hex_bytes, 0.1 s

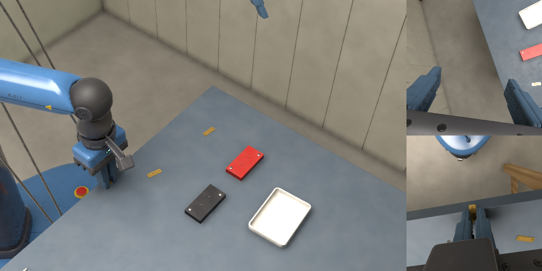R -190 919 693, 0 100 0, 63 0 78, 9. L 157 628 896, 44 86 -25, -87 34 -36, 94. Camera 931, 0 75 66, 100 0 0

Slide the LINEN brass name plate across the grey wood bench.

8007FF800800800800EC5801801800800800800000
